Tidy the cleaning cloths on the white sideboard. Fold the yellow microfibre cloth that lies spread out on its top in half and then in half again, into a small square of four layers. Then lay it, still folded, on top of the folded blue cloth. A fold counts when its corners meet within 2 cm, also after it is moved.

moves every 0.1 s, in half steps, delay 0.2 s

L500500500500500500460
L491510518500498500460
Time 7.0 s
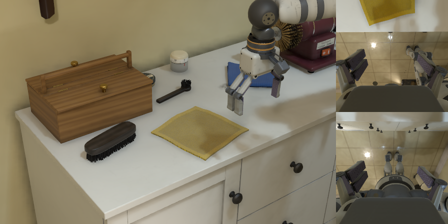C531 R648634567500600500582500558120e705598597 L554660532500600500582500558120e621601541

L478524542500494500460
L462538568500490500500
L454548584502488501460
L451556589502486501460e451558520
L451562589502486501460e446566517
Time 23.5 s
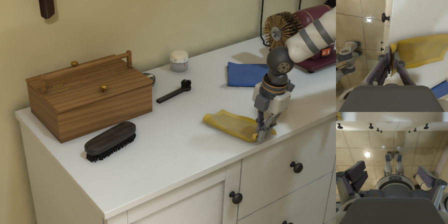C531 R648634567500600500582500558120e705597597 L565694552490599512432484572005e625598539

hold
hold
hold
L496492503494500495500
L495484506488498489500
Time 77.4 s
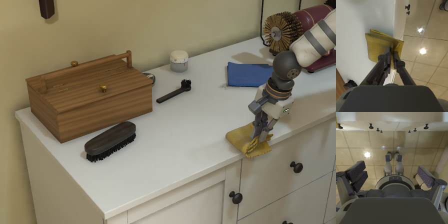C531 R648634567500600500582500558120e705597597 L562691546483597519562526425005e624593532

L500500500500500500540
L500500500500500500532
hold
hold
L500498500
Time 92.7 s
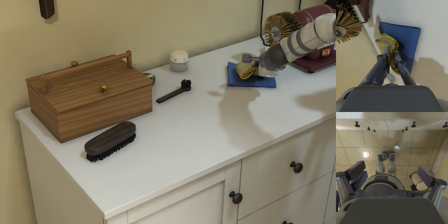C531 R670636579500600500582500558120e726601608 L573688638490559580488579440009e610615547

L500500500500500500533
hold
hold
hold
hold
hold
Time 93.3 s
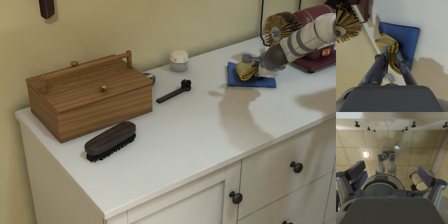C531 R670636580500600500582500558120e726601608 L573689638490560580489579440024e610615547

L499502497
L499500488
L499500477498500499500
L498496465
L497488458
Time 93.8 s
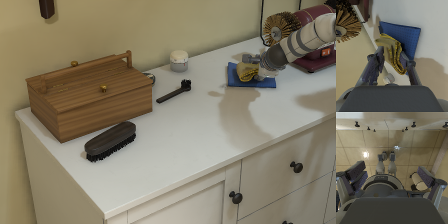C531 R670636580500600500582500558120e726601608 L573688637490559580489579440041e610614545

L496474448496500498500
L491460439494500499500e501448455
L488444433488500498500e515442454
L487434434483500498500
L489438447483500498500
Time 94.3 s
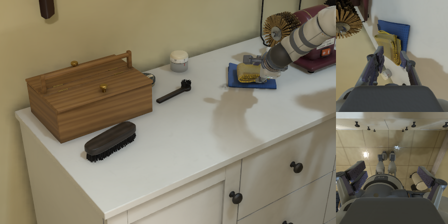C531 R670636580500600500582500558120e726601608 L572683625490561578489578438042e610605539

L492452464485500499500
L494474481
hold
hold
hold
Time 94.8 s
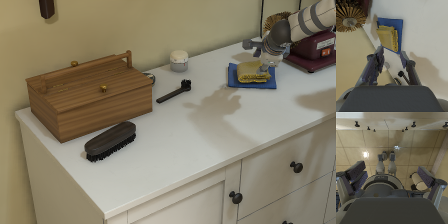C531 R670636580500600500582500558120e726601608 L570670613491570571490570429042e619596534

L504508522493500501514
L509516548484498501500
L515528567475498500500
L518536573472498501500e521578576
L516538565474498502500e501576557
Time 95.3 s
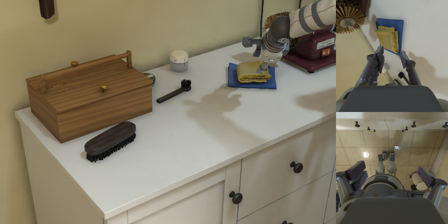C531 R670636579500600500582500558120e726601608 L570672618491574567491566426042e622600539

L511534551479498500500
L506522528488500501500
hold
hold
hold
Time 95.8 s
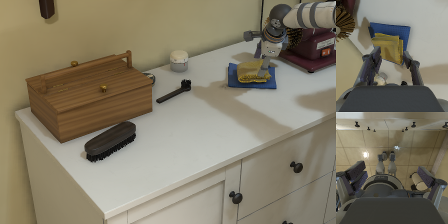C531 R670636580500600500582500558120e726601608 L574680632490586549491549413056e623618553

hold
hold
hold
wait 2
L495472479
L488444458
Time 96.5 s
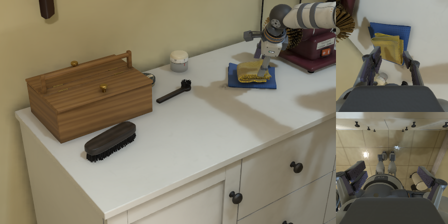C531 R670636580500600500582500558120e726601608 L574680632490586550491549413056e623618553

L482430432
L478432414500498500500
L476432404
L477438402
L479450415
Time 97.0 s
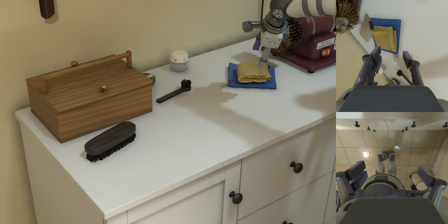C531 R670636580500600500582500558120e726601608 L569664614489585551492550414056e627601543

L483464434e496466460
L490480463
hold
hold
hold
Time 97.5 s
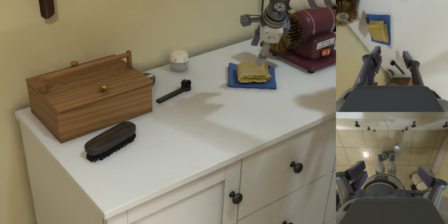C531 R670636579500600500582500558120e726601608 L566655600489585551492550414056e627593534

hold
hold
hold
hold
hold
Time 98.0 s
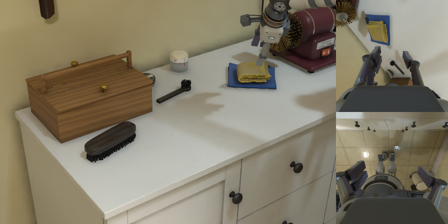C531 R670636580500600500582500558120e726601608 L566655601489586550492550414056e627593534

hold
hold
hold
hold
hold
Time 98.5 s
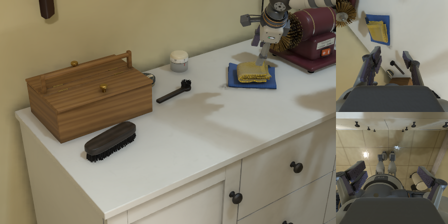C531 R670636580500600500582500558120e726601608 L566655601489586550492550414056e627593534

done
